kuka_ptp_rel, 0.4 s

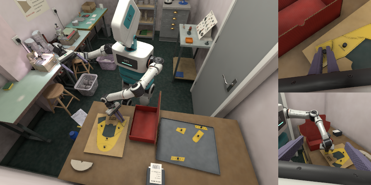R joints 29 60 14 99 -44 94 -38, 392 -278 428, 14 96 -23, 98 -16 -10, 128. L joints 89 -1 -120 74 -98 95 156, 483 124 42, 11 59 -80, 98 -18 0, 12. Torso joints 381. Base. Camera 843 507 1078, -54 -31 -79, -48 88 -2

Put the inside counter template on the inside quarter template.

L: PTP_REL {A1 -0.60, A2 -0.21, A3 -0.28, A4 -0.55, A5 -0.33, A6 -0.38, A7 -0.01}
L: GRIP(0.1)
